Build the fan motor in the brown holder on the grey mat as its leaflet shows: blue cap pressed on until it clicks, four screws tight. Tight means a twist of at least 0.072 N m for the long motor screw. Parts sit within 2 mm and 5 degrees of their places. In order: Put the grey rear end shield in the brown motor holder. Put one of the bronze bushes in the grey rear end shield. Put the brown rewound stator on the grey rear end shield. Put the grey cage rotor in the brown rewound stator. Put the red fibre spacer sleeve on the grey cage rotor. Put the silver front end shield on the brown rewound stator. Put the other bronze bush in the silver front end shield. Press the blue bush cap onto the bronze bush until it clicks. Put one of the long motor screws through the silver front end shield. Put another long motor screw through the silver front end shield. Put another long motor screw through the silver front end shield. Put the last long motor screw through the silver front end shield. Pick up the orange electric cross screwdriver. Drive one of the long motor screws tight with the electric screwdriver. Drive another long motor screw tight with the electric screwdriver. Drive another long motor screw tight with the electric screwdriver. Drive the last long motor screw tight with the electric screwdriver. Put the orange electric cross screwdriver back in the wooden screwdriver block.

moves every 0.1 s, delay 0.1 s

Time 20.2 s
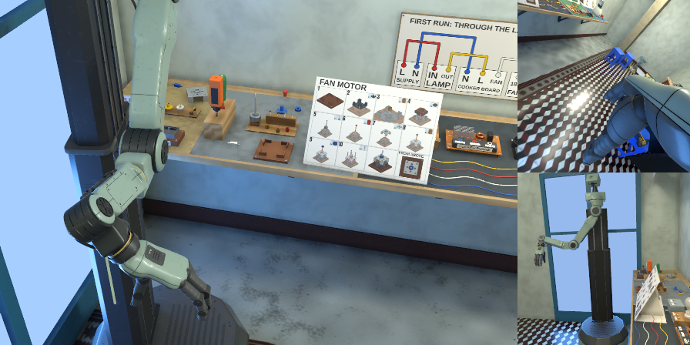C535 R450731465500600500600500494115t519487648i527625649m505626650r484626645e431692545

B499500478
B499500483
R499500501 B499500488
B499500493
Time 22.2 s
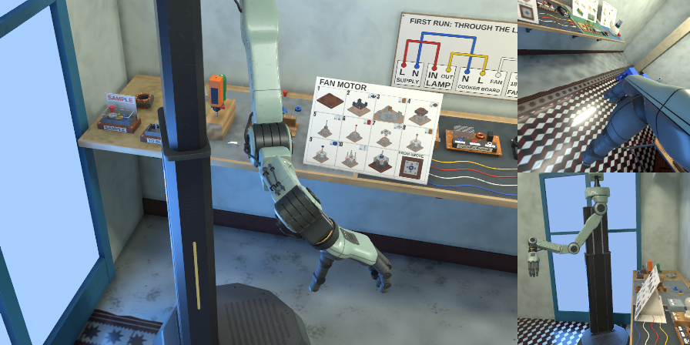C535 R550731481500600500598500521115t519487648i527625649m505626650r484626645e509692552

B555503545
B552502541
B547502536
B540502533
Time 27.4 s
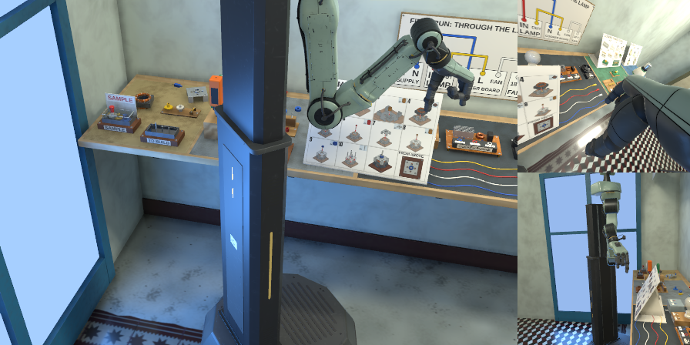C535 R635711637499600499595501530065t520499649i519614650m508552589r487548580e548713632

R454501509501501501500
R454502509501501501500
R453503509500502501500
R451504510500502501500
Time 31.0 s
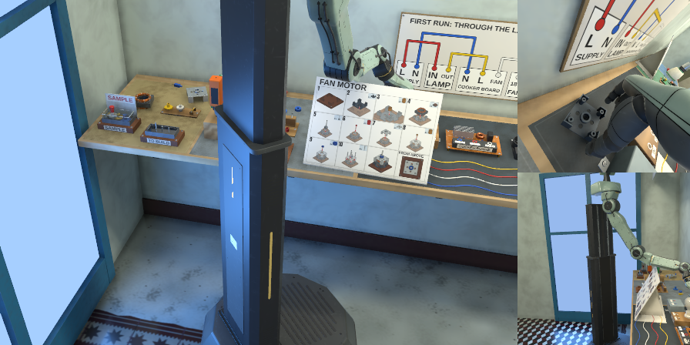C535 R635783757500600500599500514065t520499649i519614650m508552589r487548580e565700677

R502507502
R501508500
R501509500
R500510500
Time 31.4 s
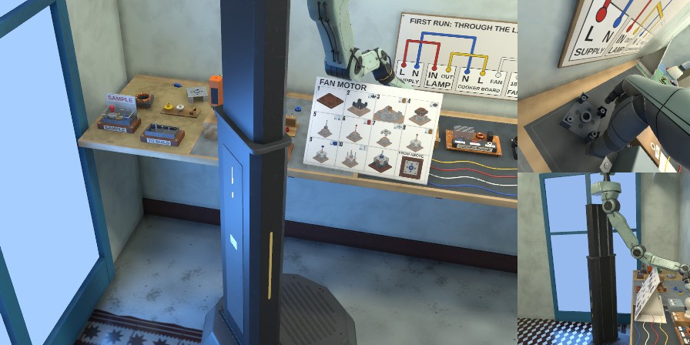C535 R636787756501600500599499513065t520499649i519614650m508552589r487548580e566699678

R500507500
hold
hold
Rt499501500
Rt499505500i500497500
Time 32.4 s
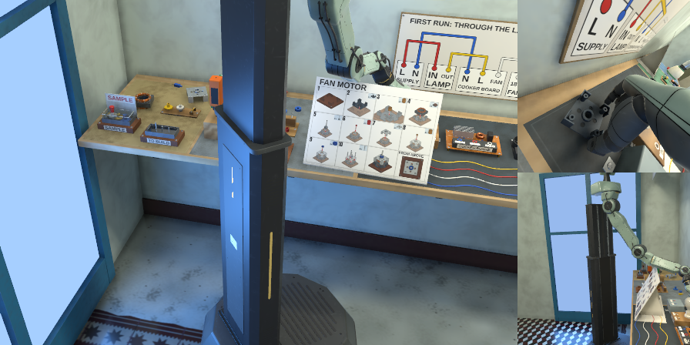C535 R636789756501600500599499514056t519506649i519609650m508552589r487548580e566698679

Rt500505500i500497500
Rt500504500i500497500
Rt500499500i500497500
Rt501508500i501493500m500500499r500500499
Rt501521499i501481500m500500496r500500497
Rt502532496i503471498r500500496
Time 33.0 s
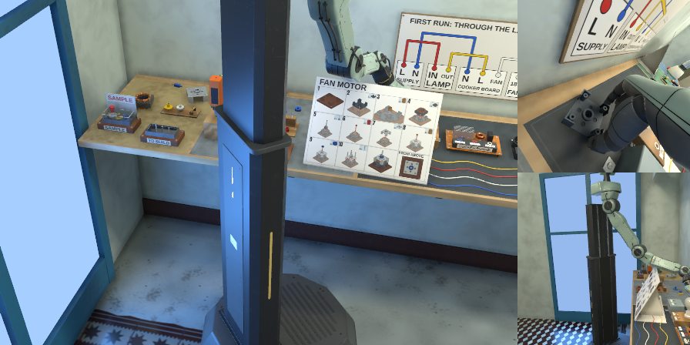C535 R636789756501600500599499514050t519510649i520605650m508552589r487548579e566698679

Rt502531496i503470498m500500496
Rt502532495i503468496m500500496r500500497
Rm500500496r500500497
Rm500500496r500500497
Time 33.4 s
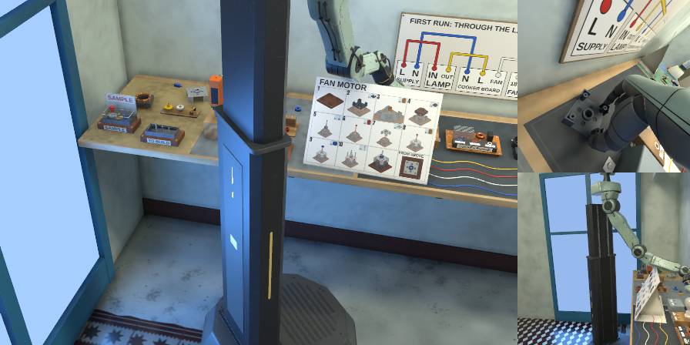C535 R636789756501600500599499514047t519512649i520604650m508553583r487548575e566698679

R499499500t502532495m500500496r500501497
R495496498m500500496r500501497
R490491496
R482485491500499500500m500501498r500501497
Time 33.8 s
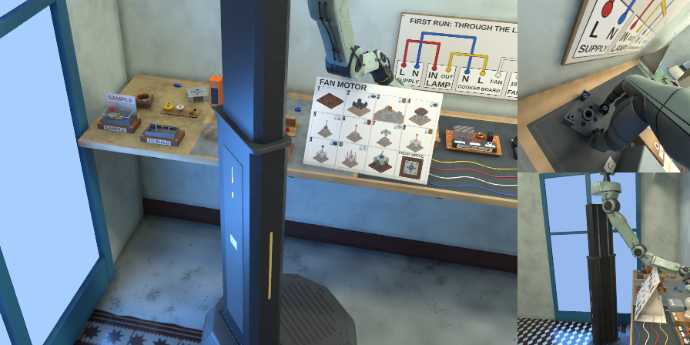C535 R635788758501600500599499514047t519512649i520604650m508553578r487549571e566698680

R476481486499498500500
R472478478499497500500
R471477470500495500500m500501499r500502499
R475479463500492500500
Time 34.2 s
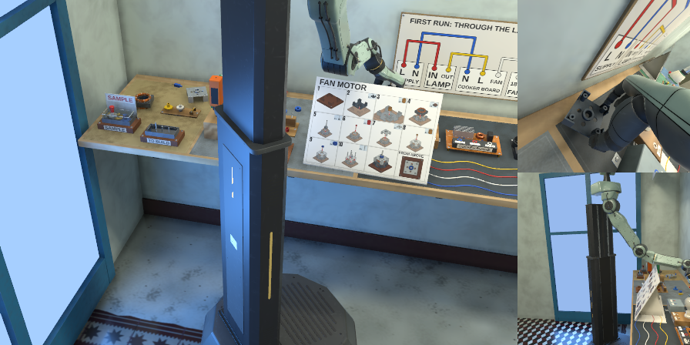C535 R625779767500600500598500517048t519512649i520604650m508554577r486550568e563697682

R479480459500491500500
R484482456499490501500
R489485454499489501500
R494489451499488500500
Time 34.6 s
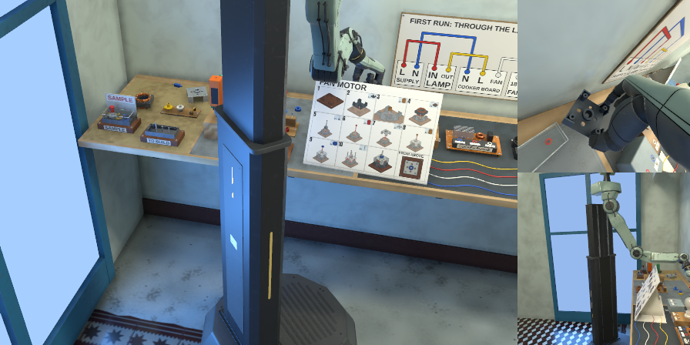C535 R606771772500600500595500531048t519512649i520604650m508554576r486552567e554702678

R497491450499487500500
R500492450499487500500
R503494450499487501500
R506496451499487501500
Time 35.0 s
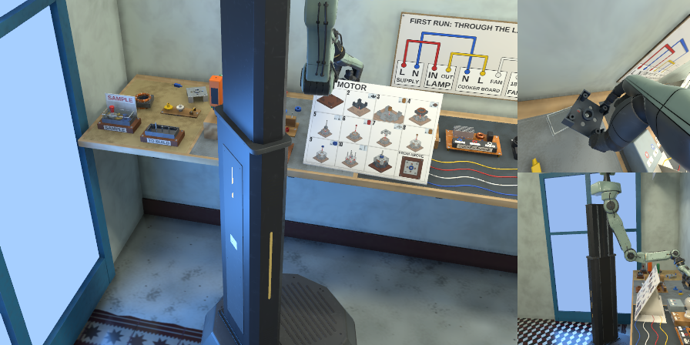C535 R584767769500600501587500549048t519512649i520604650m508554576r486552567e546707667

R509497451499486500500
R511498451499486500500
R514500451499486500500
R516501451498486500500
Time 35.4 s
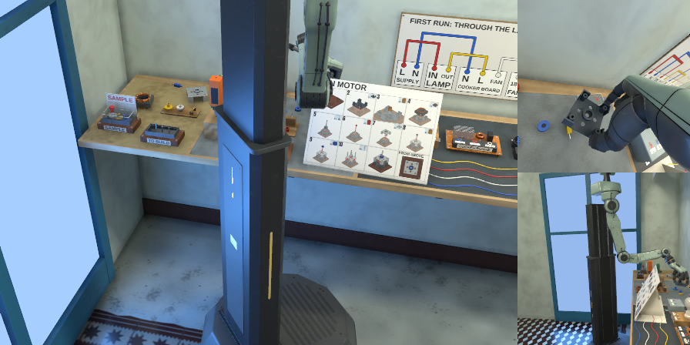C535 R563765761500600501575499566048t519512649i520604650m508554576r486552567e541711653

R518502452498486500500
R520503454499487500500
R522505455499487500500
R525506456499486501500
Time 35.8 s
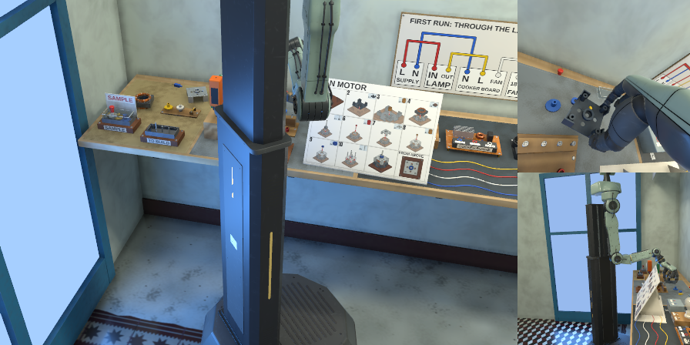C535 R544766749499600501560500580048t519512649i520604650m508554576r486552567e539713638

R528507457498487501500
R531509460498487500500
R533510463499487500500
R536512467499489500500
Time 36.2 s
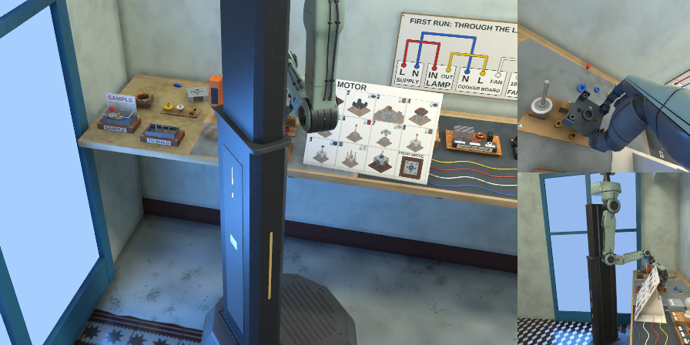C535 R528769733499600501543500590048t519512649i520604650m508554576r486552567e542713623

R539514470498490500500
R542515476498490500500
R544516483499492500500
R542516491499494500500
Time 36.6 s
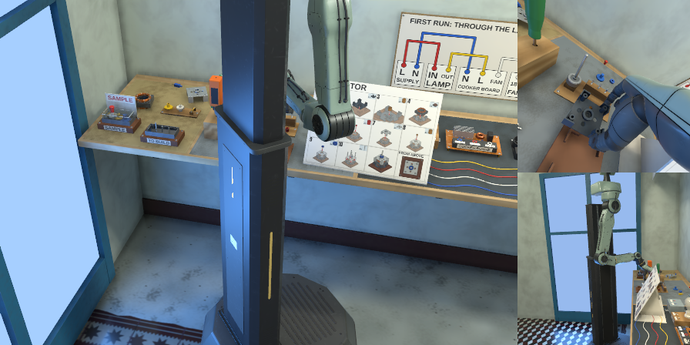C535 R519775714498600501529500596048t519512649i520604650m508554576r486552567e551709608

R537515498
R528512501499498499500
R519509502
R510505502
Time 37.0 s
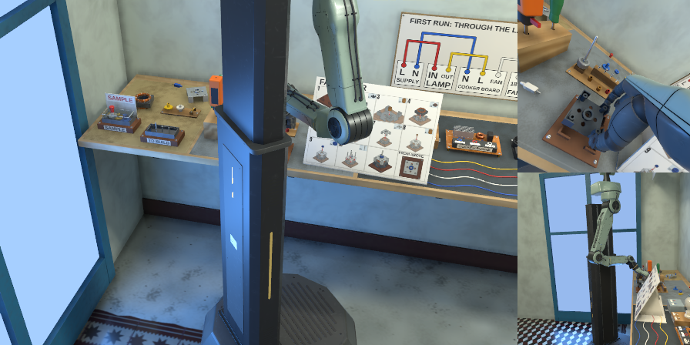C535 R521781700498600501524500597048t519512649i520604650m508554576r486552567e560705597

R504501501499500500500
hold
hold
hold
R501500501501501499500
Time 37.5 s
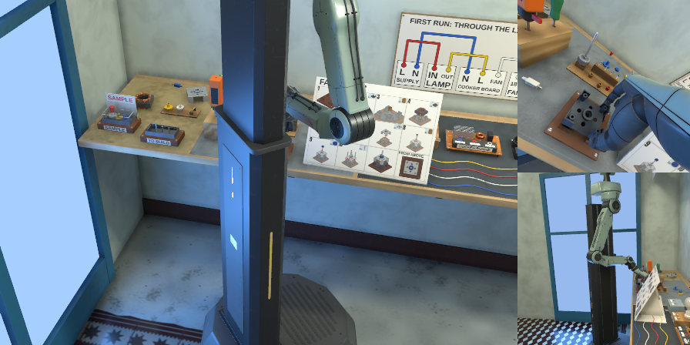C535 R521782698497600500524500597048t519512649i520604650m508554576r486552567e561703594

R502500503501502498500
R502501504501502499500
R501503502
R501503500
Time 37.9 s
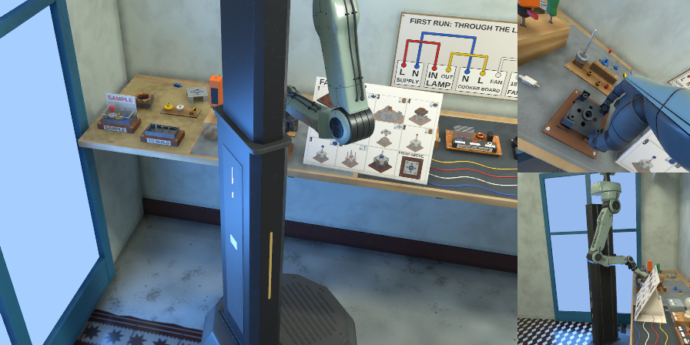C535 R523782698498600499526501597048t519512649i520604650m508554576r486552567e561704595

R499502499
R498501499
R498501500500500501500
R499502500499500502500
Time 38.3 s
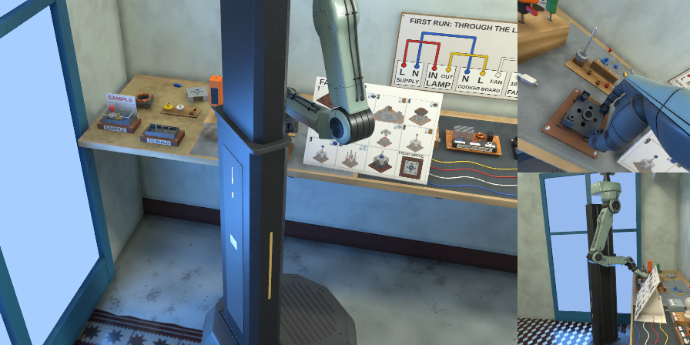C535 R523783698499600499526501596048t519511649i519604650m508554576r486552567e561704595

R500504500
R501505501
R501506501500500501500
R501505501
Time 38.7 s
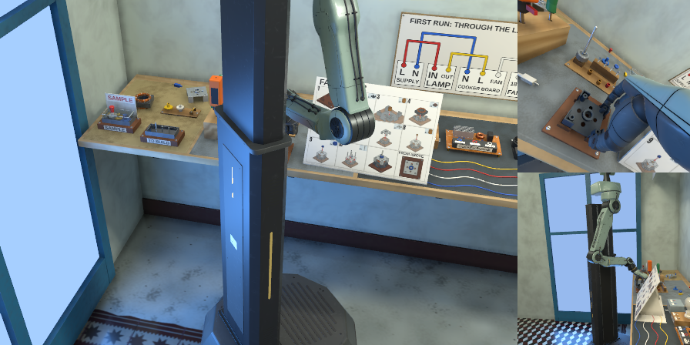C535 R523785698498600501526500596049t519511649i519603650m508554576r486552567e561704595

R500504500500499501500
hold
hold
hold
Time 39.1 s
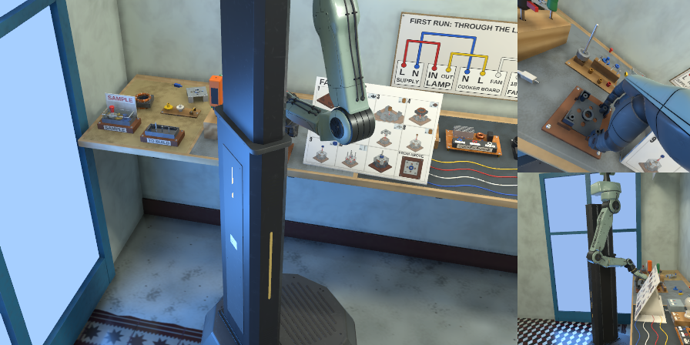C535 R523786698497600502526499597049t519511649i519603650m508554576r486552567e561703595

R500502500t502520498i502482499
Rt500503500i500497500
Rt500499500i500501500
hold
Ri500501500
Rt500499500
Rt500496500i500504500
Rt500490500i500508500m500499505r500498505
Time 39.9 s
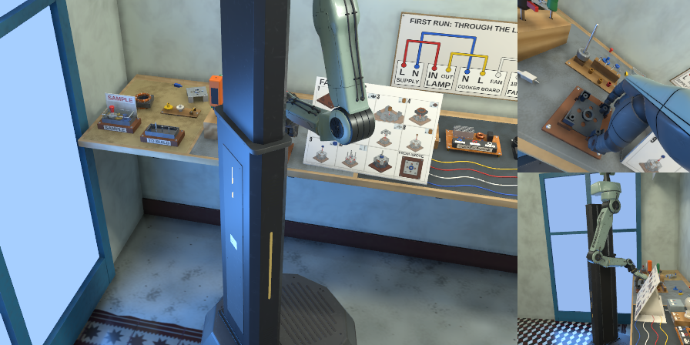C535 R523787698497600502526499597053t519508649i519606650m508554576r486552567e561704595

Rt500489500i500508500m500499507r500497508
Rt500494500i500504500m500500507r500497508
Rt501500500i500499500m500500507r500499506
Rm500499506r500500504
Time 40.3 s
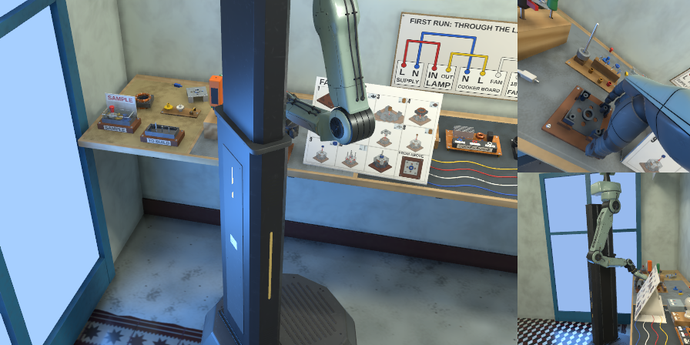C535 R523787698497600502526499597067t519498649i519614650m508554583r487548576e561704595

R500497500t500503500i500498500m500499505r500500503
R500490500t500505500i501495500
R499482500t499508500i500492500
R496473501500499500500t500510500i500490500
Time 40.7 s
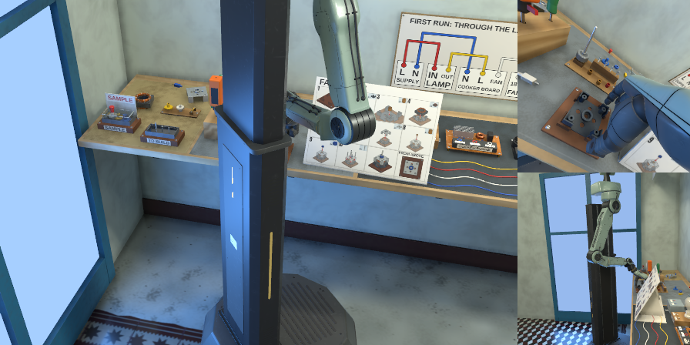C535 R523784698497600502526499597059t520503649i520609650m508553589r487548579e561703594

R489467502500496500500t500511500i500490500
R480464503501492500500t500511500i500490500
R471467504501489500500t500510500i500490500
R464474505501487501500t500510500i500489500
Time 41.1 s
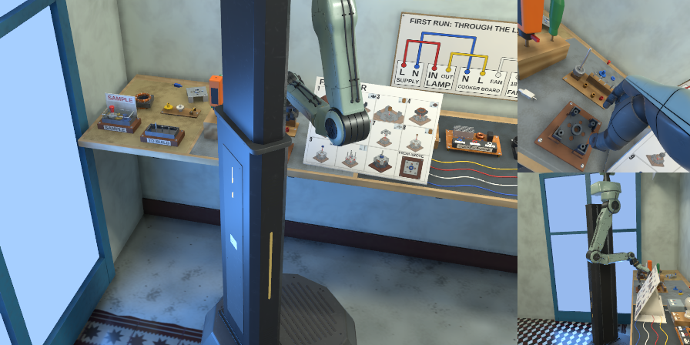C535 R523769704498600502517498599039t519516649i519596650m508553589r487548579e557703593

R460484506501485501500t500509500i500489500
R460496507501485501500t500509500i501489500
R462508507502486501500t500509500i500495500
R467522506502487501500t500508500i500495500
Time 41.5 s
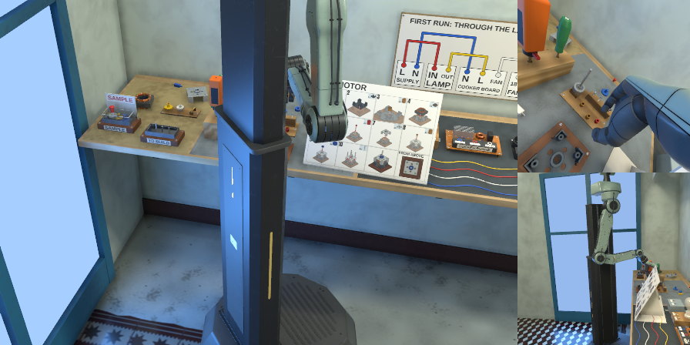C535 R522765722499600503495497600021t519527649i520583650m508552589r487548579e545709603

R474531504501489501500t500503500i500496500
R484533503500494501500i500498500
R493530501500497501500t501508498i502490498m500500499r500500498
R499524500t500502500i500499500m500500501r500500501
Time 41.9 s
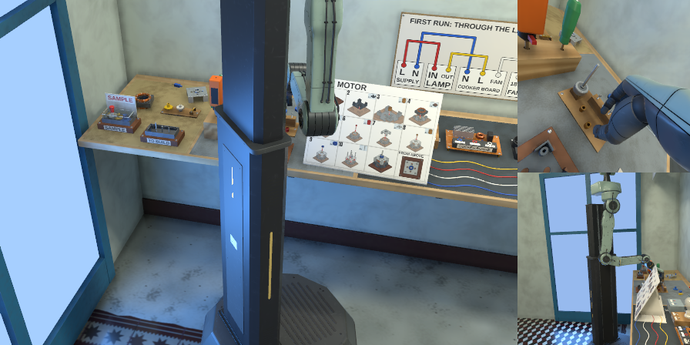C535 R522778732499600503481497598015t519532649i520580650m508552589r487548579e541712616

R501515500t500505499i500494499m500500499r500500499
R501507500t499497501i499504501m500500501r500500501
R500502500
hold
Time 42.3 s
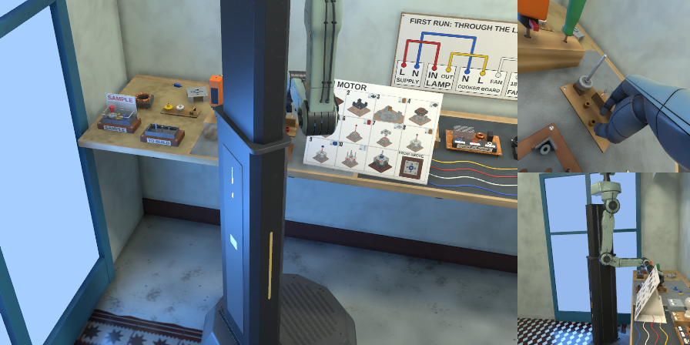C535 R522783732499600504481496598010t519535648i521576650m508552589r487548579e541712617

Rt500499500
R501501499
R501505497
R501509496
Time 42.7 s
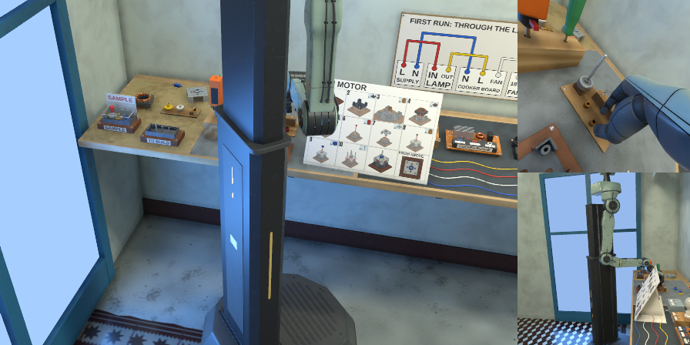C535 R522784732499600504481496598012t519534649i521578650m508553590r487548580e541712617

R501510498
R500510500
R500509500
R500508500
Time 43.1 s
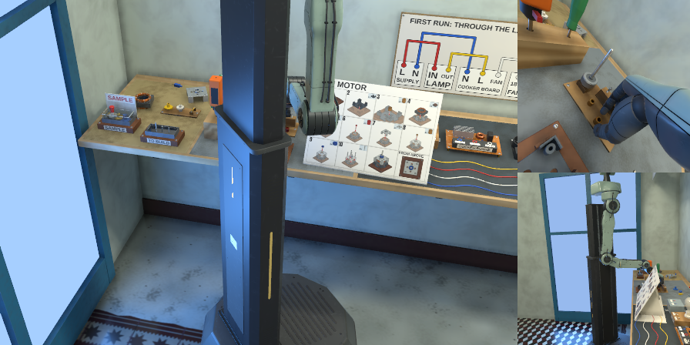C535 R521788732499600504481496598012t519534649i521578650m508553590r487548580e541712617

hold
hold
Rt500501500i500498500
Rt500505500i500495500
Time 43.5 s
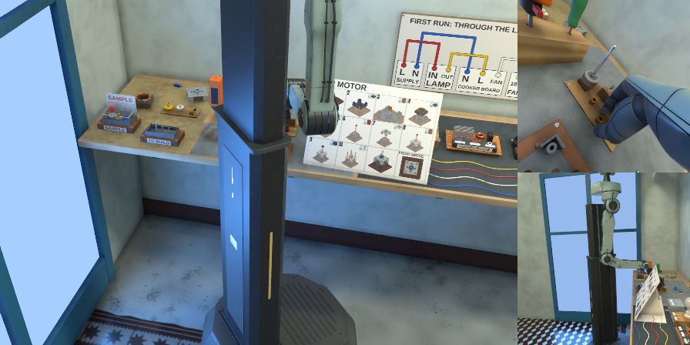C535 R521790732499600504481496598012t519534649i521578650m508553590r487548580e541712618

Ri500494500
Rt500505500i501494500
Rt500504500i501494500
Rt500504500i501494500
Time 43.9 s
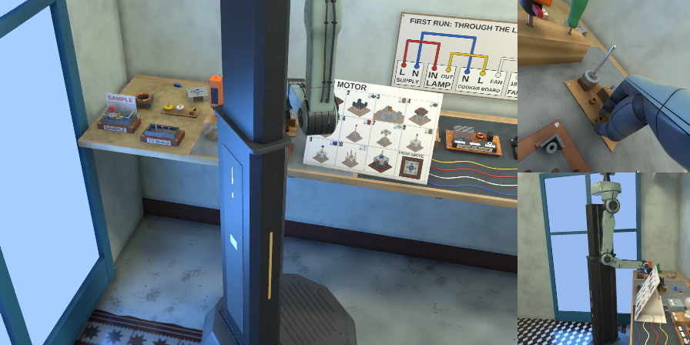C535 R521790732499600504481496598004t519539649i521572651m508552590r487548580e541712618

Rt500501499i500497499
Rt501507498i501493497m500500498r500500498
Rt502512496i502488495m500499496r500500496
Rt502514496i502487496
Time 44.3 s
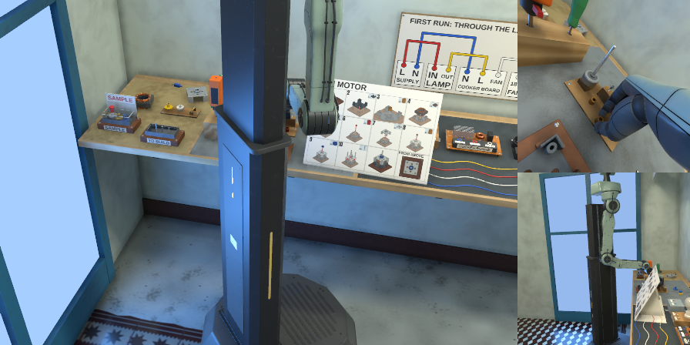C535 R521790732499600504481496598002t519539649i522569650m508553589r487548578e541712618

Rt502514496m500500496r500500496
Rm500500496r500500497
Ri502487495m500500496r500500497
Rm500500496r500501497
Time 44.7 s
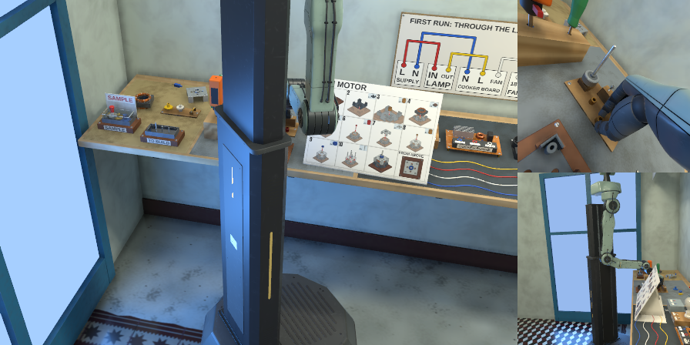C535 R521790732499600504481496598001t519540648i522569650m508552583r487548574e541712618

hold
Rt502514496i502488496m500500496r500501497
R501495499
R503488499m500501497r500501497
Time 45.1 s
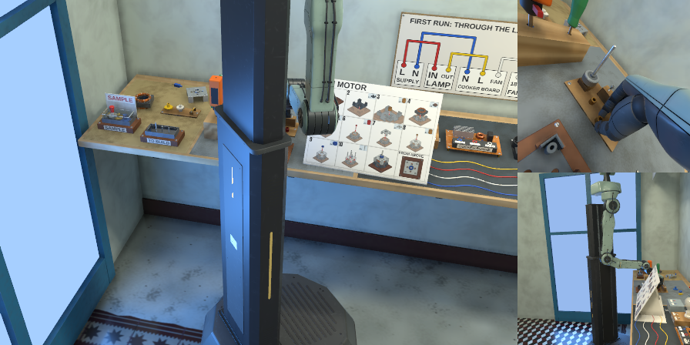C535 R521789731499600504481496598001t519540648i522569650m508552579r487550570e541712618

R510483497500501500500
R518480494500502500500
R528480490500502500500m500501499r500501499
R536483487500502500500
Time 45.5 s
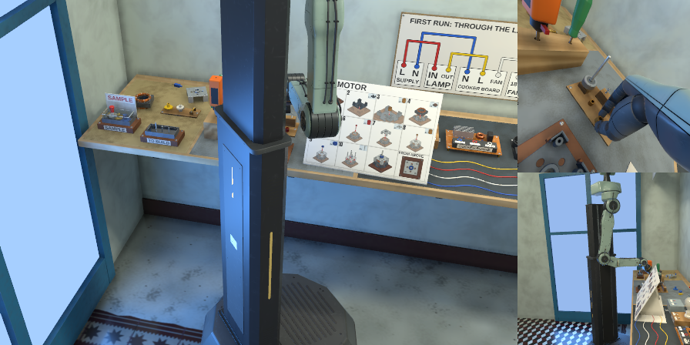C535 R520781726500600504483496598002t519540648i522569650m508553577r487551568e543711612

R540490486500503500500
R541496486500504500500
R537503488499503500500
R529510490499502500500
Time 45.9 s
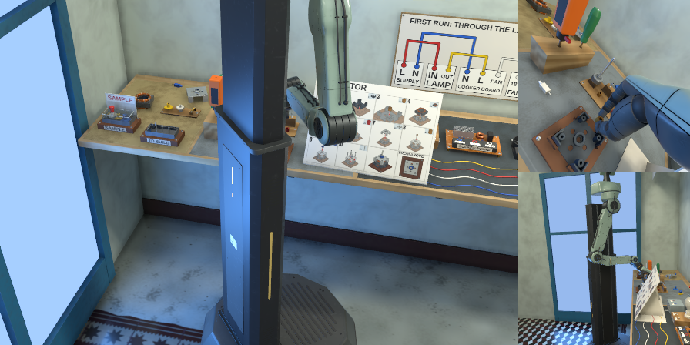C535 R517777707500600505488495599002t519540648i522569650m508554576r487551567e550706596

R518514493
R509513496
R503509499
hold
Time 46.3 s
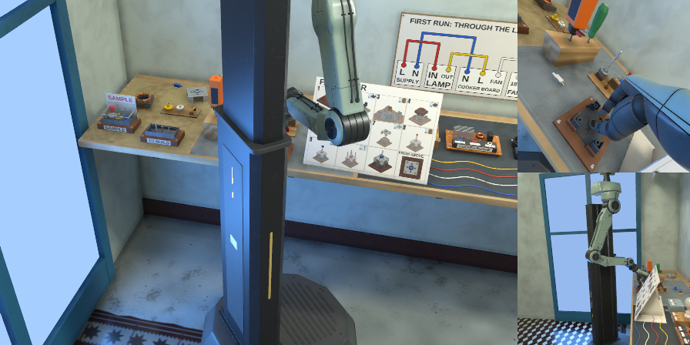C535 R516783700499600505489495599002t519540648i522569650m508554576r487551567e557703592

hold
R500503499500501499500
R500506499501501499500
R500505500
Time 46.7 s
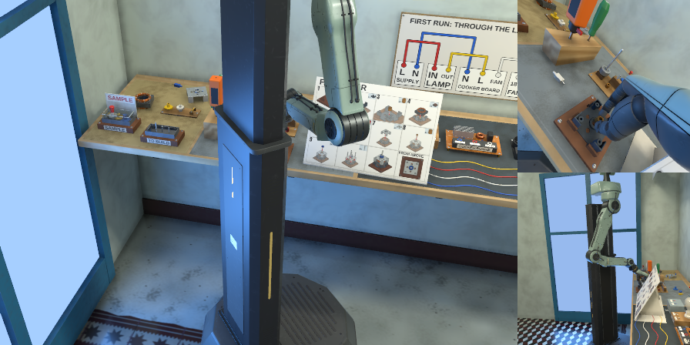C535 R516784700500600504490496599002t519540648i522569650m508554576r487551567e557703592

R500503500
R500502500
R500503500
R500504500
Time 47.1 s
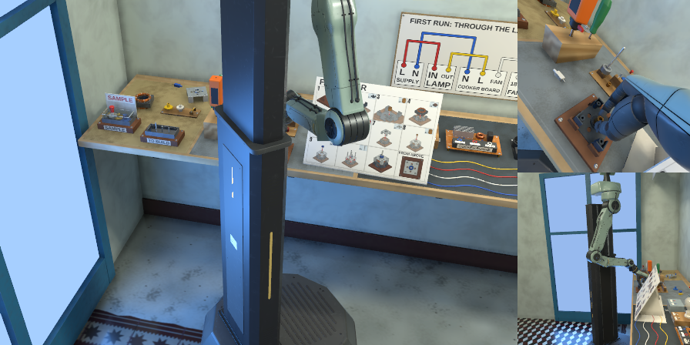C535 R516786700500600504490496599002t519540648i522569650m508554576r487551567e557704593

R500504500
R500503500
hold
hold
